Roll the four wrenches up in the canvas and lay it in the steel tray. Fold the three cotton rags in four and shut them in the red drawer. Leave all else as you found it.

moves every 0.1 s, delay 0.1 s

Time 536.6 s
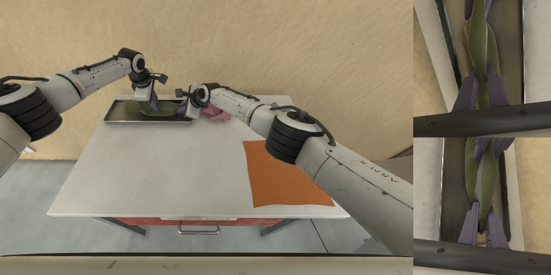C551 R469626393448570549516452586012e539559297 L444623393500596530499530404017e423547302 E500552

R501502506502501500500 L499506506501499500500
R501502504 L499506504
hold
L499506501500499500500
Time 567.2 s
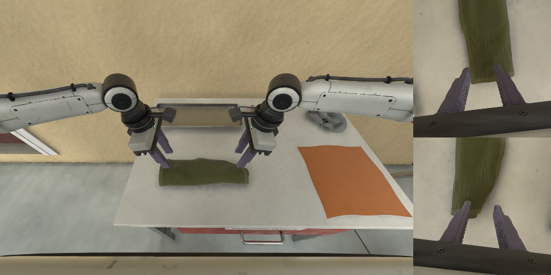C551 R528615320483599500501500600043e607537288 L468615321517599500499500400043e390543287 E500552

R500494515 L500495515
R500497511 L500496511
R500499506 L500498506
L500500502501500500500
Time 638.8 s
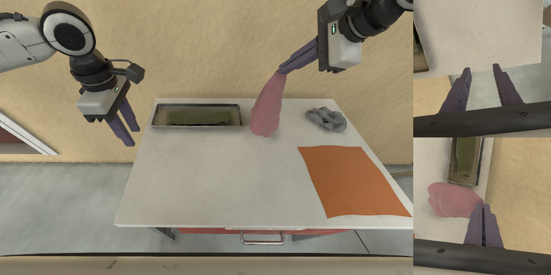C551 R556559358476579557500442581002e624521269 L448589322500600500499500400042e385528282 E500552

hold
hold
hold
hold
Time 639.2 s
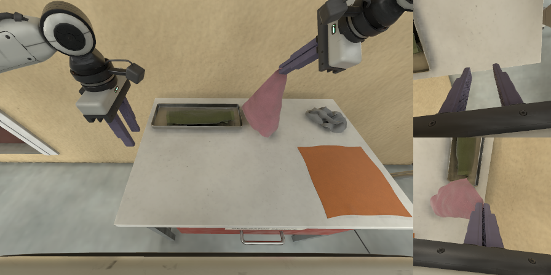C551 R556559358476579557500442581002e624521269 L448589322500600500499500400042e385528282 E500552

hold
hold
hold
hold
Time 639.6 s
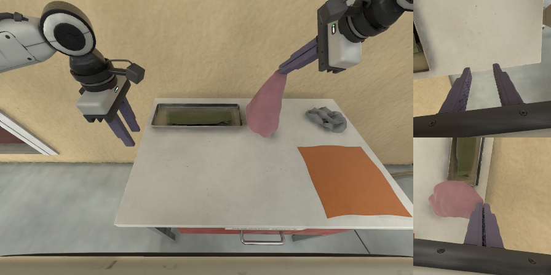C551 R556559358476579557500442581002e624521269 L448589322500600500499500400042e385528282 E500552

hold
hold
hold
hold
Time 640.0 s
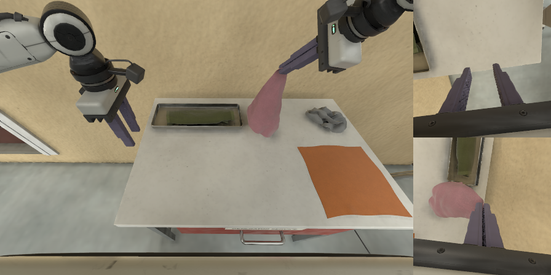C551 R556559358476579557500442581002e624521269 L448589322500600500499500400042e385528282 E500552

hold
hold
hold
hold
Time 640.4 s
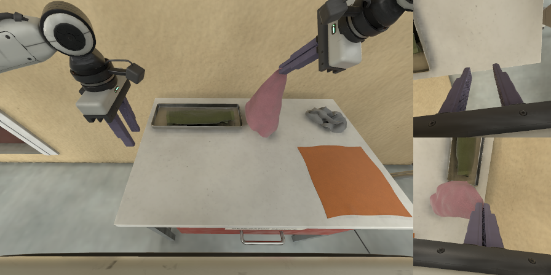C551 R556559358476579557500442581002e624521269 L448589322500600500499500400042e385528282 E500552

hold
hold
hold
hold
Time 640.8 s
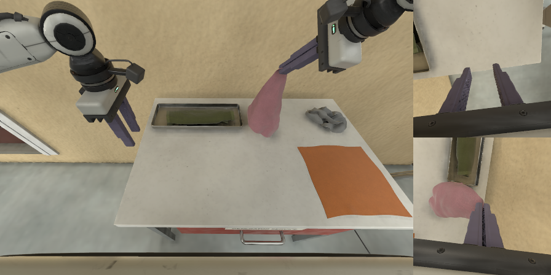C551 R556559358476579557500442581002e624521269 L448589322500600500499500400042e385528282 E500552

hold
hold
hold
hold
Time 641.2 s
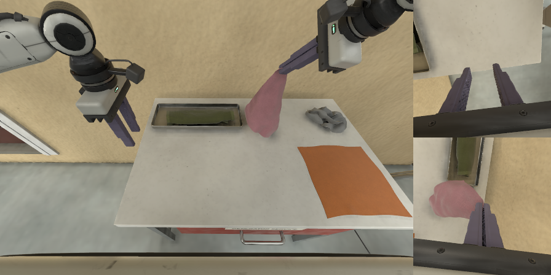C551 R556559358476579557500442581002e624521269 L448589322500600500499500400042e385528282 E500552

hold
R498495497501500501500 L501499501500500498500
R496490493500500502500 L502497501500500496500
R493485490500500504500 L502496501500500494500
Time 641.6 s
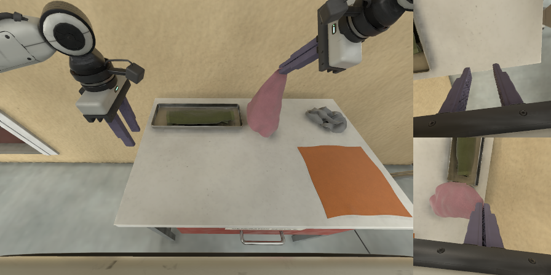C551 R555558357476578557501441581002e625520268 L448589322502600500499500400042e384529281 E500552

R490482488500499505500 L503495502500500492504
R489480486500499506500 L504494503500500491500
R488480484499500506500 L505494503500500491506
R486481484499500506500 L506495503500500491500
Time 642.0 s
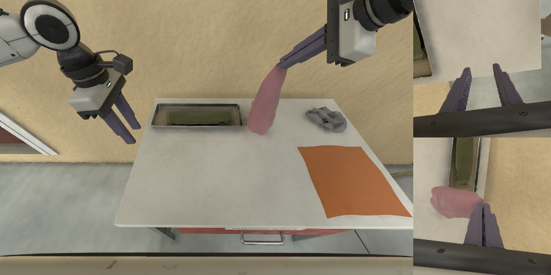C551 R551550352469576557505442581002e626519266 L450587323514599500499500400042e381530278 E500552

R485482484500499506500 L506495503500500490506
R485485484500499506500 L506495502500500490500
R485487484499500506500 L506496502500500490500e493502491
R483489484498499505500 L507497503500500490500e494502492
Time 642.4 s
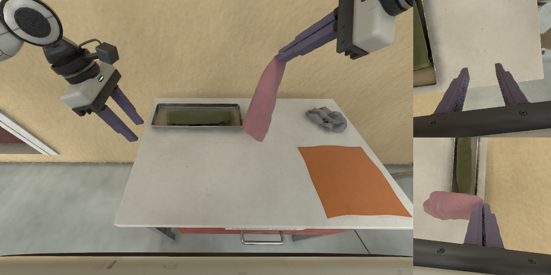C551 R544543345462574556509443581002e627518264 L452585324528596499499500400050e378532274 E500552

R482490484498499505500 L507498503500500491503
R482491483498499505500 L508498502500500491500
R481491483498499505500 L509498502500500490500
R479492483498498504500 L510498502500500490500
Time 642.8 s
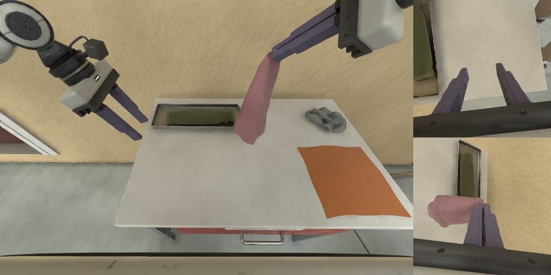C551 R538540338457572554512445583002e626517264 L455584325540592499499500400053e376533272 E500552

R478492483498498504500e496492502 L511498502500500491504
R478493483497499505500 L511498502500499491500
R478494483497499505500 L512498502500499490500
R478496484498499505500 L512498502500500491500
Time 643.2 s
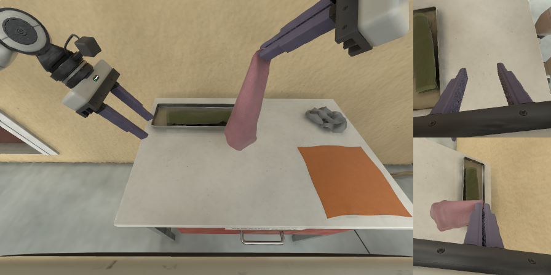C551 R527535330451571550515450585002e624513267 L461583326554584499499500400057e375536270 E500552

R479497485498499504500 L511498501500500492503
R483499488498499503500 L509498501500500493500
R487500491499499502500 L506499501500500495500
R493500496
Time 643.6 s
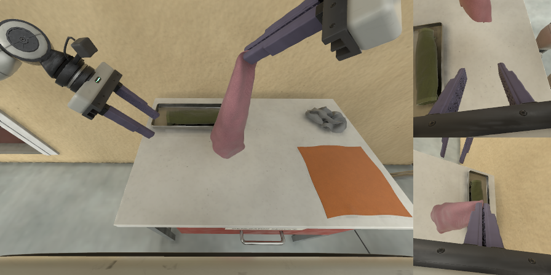C551 R520534325447570548516452587002e622512268 L465582326563578499499500400060e375538269 E500552

L502500500
hold
hold
hold
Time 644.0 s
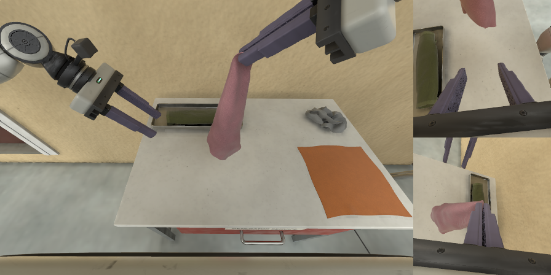C551 R518534324446569548516453587002e622512269 L466582327564577499499500400060e375539269 E500552

hold
hold
hold
hold
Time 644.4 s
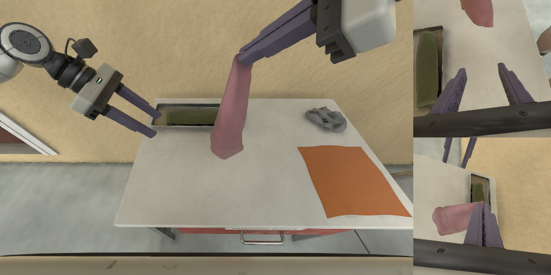C551 R518534324446569548516453587002e622512269 L466582326564577499499500400060e375539269 E500552

hold
hold
hold
hold
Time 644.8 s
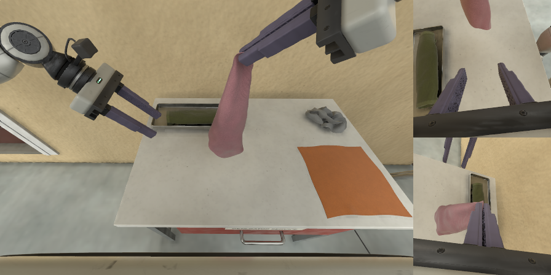C551 R518534324446569548516453587002e622512269 L466582326564577499499500400060e375539269 E500552

hold
hold
hold
hold
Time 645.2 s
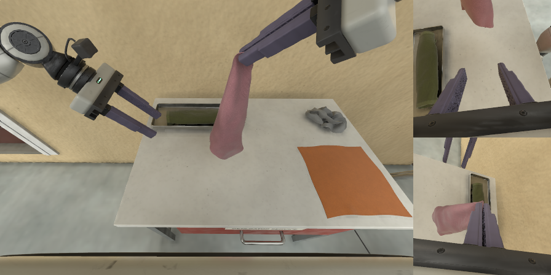C551 R518534324446569548516453587002e622512269 L466582326564577499499500400060e375539269 E500552

hold
hold
hold
hold
